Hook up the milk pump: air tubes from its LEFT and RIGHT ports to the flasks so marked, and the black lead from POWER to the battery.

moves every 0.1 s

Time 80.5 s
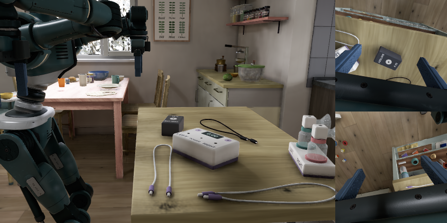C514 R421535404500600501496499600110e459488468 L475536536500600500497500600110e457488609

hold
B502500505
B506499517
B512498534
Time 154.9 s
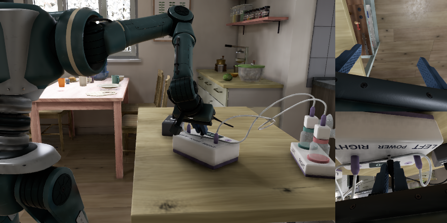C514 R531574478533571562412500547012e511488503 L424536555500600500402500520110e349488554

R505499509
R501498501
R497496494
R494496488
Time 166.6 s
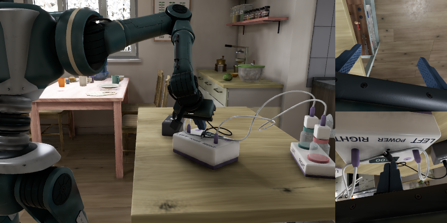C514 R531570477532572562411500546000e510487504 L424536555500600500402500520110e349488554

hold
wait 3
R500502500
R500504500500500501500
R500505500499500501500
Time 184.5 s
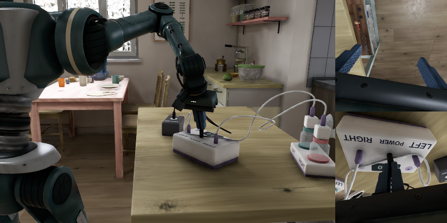C514 R530570476520591537412500547004e496484517 L424536555500600500402500520110e349488554

R500508501499500502500
R501510501
R501511501
R500512501499500502500e502502500
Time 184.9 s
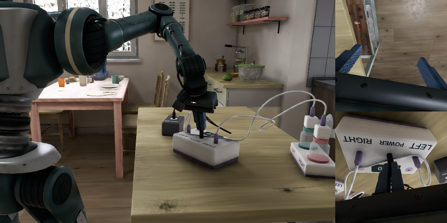C514 R530571476519591537412499547004e496485517 L423536554500600500402500520110e349488554

R500514501498500502500
R500517502498500502500
R500519502
R502502501500500501500
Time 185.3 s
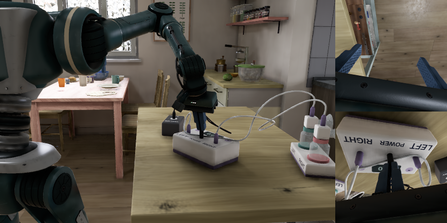C514 R530571476519591537412500547004e496485517 L423536554500600500402500520110e349488554

R501502501499500502500
hold
hold
hold
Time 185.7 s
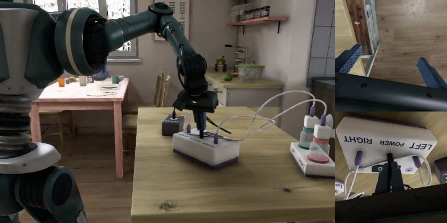C514 R530571476518591536412499547004e495484517 L424536555500600500402500520110e349488554

hold
hold
R499500501499500501500
R499498502
hold
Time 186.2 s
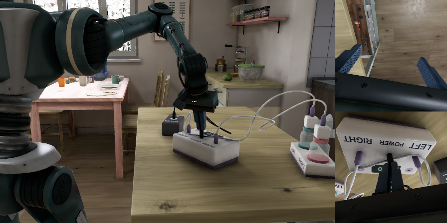C514 R530571476517592535412498547004e494484518 L424536555500600500402500520110e349488554

hold
hold
R500498500
R501497499
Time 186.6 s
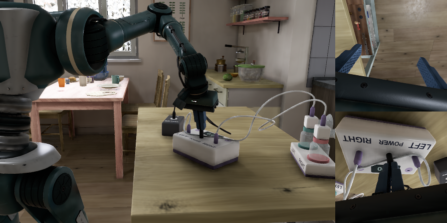C514 R530571476517592535412498547004e494484518 L424536555500600500402500520110e349488554

hold
R500497499
hold
hold
